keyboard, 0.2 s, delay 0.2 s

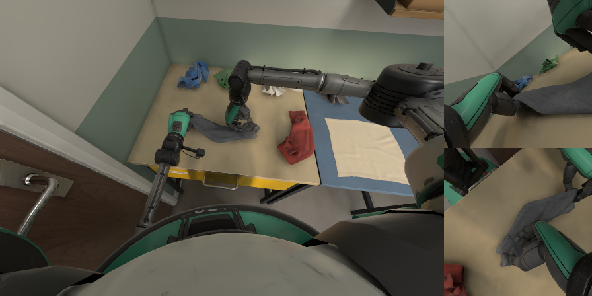R 98 482 355, 64 77 4, -77 64 -5, 32, tips 15 24 124, 21 70 125, 4 71 125, -13 71 122, -28 73 109. L -130 503 405, 9 71 70, -8 71 -70, 0, tips 17 -42 123, 21 -58 125, 4 -55 125, -13 -51 122, -28 -53 109. Base. Head -8 57. Camera 1321, 1 88 47, 100 -1 0

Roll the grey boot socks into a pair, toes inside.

R> z3
